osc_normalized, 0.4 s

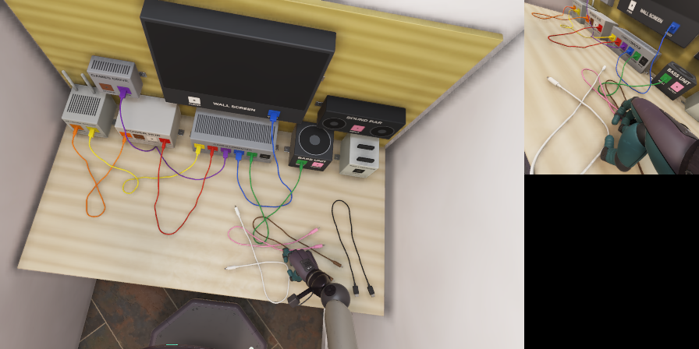R 404 -220 23, -7 20 -98, 91 42 2, 11, tips 18 29 107, 18 65 107, 7 43 74, -10 40 66, -21 39 59. Base. Camera 311 -27 1158, 33 -6 -94, 11 -99 11

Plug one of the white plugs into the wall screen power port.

[-0.056, 0.298, 0.224, 0.185, 0.076, -0.268, 0.79, -0.001, 0.011, -0.004, 0.001, -0.008, 0.000, 0.000, 0.000, 0.000, 0.000, 0.000, 0.000, 0.000, 0.000, 0.000, 0.000, 0.000, 0.000]
